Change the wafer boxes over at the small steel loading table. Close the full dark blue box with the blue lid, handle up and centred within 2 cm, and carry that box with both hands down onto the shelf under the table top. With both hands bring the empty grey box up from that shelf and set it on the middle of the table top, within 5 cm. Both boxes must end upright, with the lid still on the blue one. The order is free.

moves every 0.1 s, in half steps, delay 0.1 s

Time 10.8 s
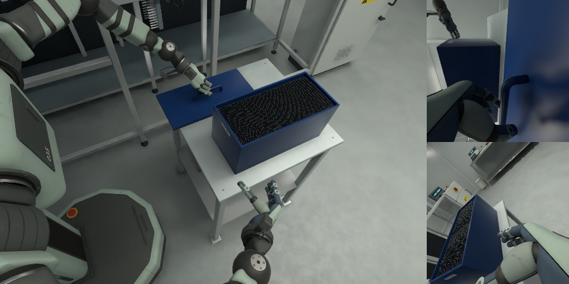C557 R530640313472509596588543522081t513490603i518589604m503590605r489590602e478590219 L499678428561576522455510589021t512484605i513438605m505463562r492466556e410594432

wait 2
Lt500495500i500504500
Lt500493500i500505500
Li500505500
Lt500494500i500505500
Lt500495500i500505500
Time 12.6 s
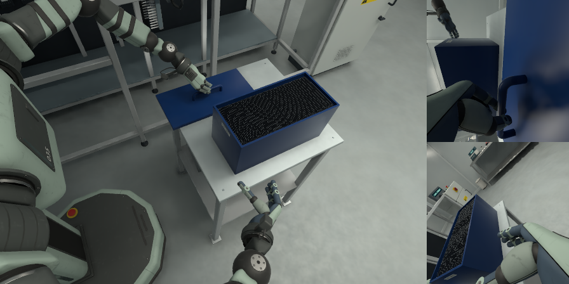C557 R530640313472509596588543522081t513490603i518589604m503590605r489590602e478590219 L499679428561576522455510589000t513469604i513453605m506463559r492466553e411595431

Lr500500498
Lm500500497r500500498
hold
Lm500500498r500500498
Lm500500498r500500498
L498494499
Lm500499498r500499498
hold
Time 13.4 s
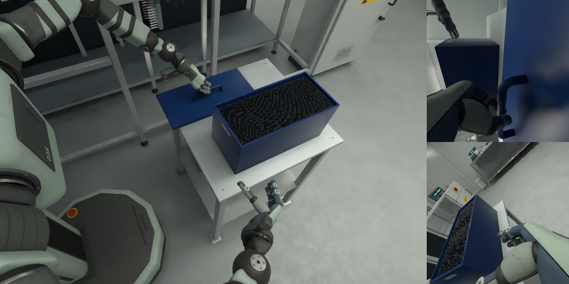C557 R530640313472509596588543522081t513490603i518589604m503590605r489590602e478590219 L499678428561576522455510589000t513469604i513453605m505463554r492466549e411595431

hold
L498472499
L499444497r500499499
L503416495t502485495i503514495
L503400495t502485494e476438505
L503392495
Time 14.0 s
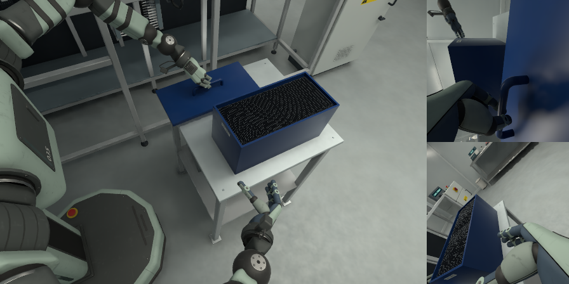C557 R530640313472509596588543522081t513490603i518589604m503590605r489590602e478590219 L500668428561576522455510589000t513469604i514453605m505462553r492464547e409587432

L503390495
L509392493
L515394486
L528402472
L541414462
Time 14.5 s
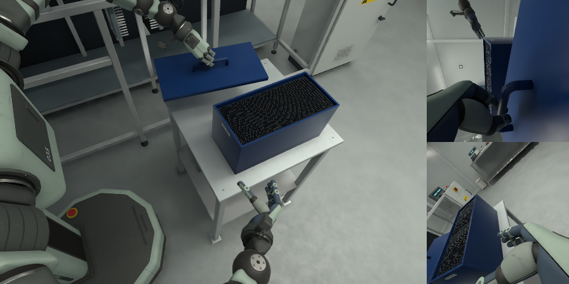C557 R530640313472509596588543522081t513490603i518589604m503590605r489590602e478590219 L502640426561576522455510589000t513467604i516453606m505462553r492464547e403570431

L559434449e541478471
L569454439
L573476432t503487495i500514494
L574488430501498498500
L574498430
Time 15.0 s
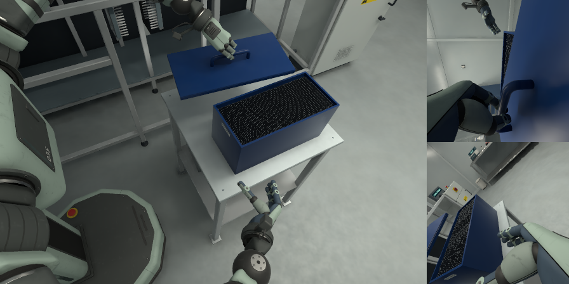C557 R530640313472509596588543522081t513490603i518589604m503590605r489590602e478590219 L519625412561576522455510589000t513467604i516453606m505462553r492464547e414564422

L573500432
L574498430
L573498432
L567498438
L558500446
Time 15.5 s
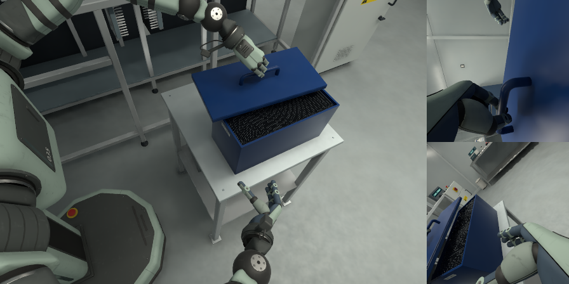C557 R530640313472509596588543522081t513490603i518589604m503590605r489590602e477590219 L540626394561576523455510589000t514468604i517454606m505462553r492464547e433569407

L543504458t503486495
L529510471
L518514481
L513514487498500499500
L504508493
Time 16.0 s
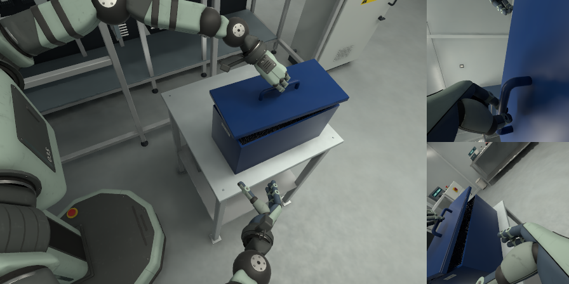C557 R530640313472509596588543522081t513490603i518589604m503590605r489590602e477590219 L552629383561576523455510589000t515468604i517454606m505462553r492464547e443578394

hold
hold
L495496501
hold
hold
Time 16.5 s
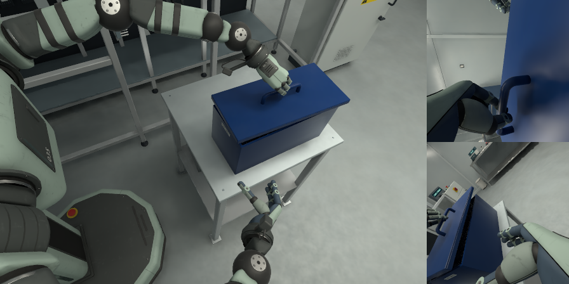C557 R530640313472509596588543522081t513490603i518589604m503590605r489590602e477590219 L553630382561576522455510589000t515468604i517454606m505462553r492464547e444580393

L495498501
hold
L495498501
Lt503486495
hold
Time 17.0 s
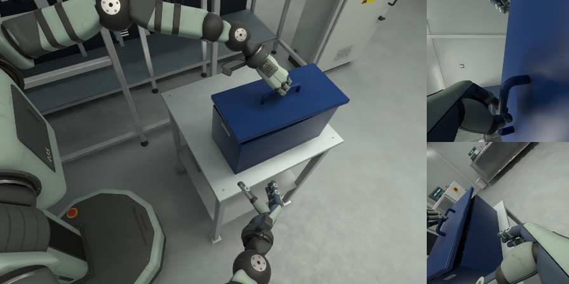C557 R530640313472509596588543522081t513490603i518589604m503590605r489590602e477590219 L553630382561576522455510589000t515468604i517454606m505462553r492464547e444580393

hold
L495504501500496500500
L496512502499492502500
L496516502498490503500
L496516502499492502500
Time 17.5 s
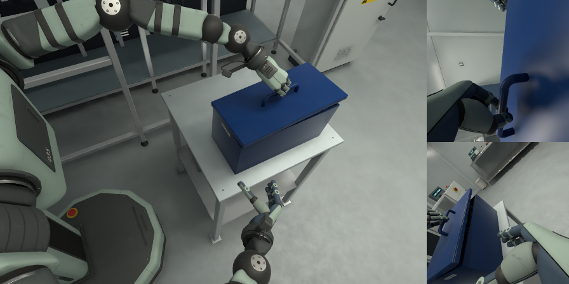C557 R530640313472509596588543522081t513490603i518589604m503590605r489590602e477590219 L553632383560577524452510587000t516467604i517454606m505462553r492464547e444581393

L495508501
L495500501500498500500
hold
L496496500
hold
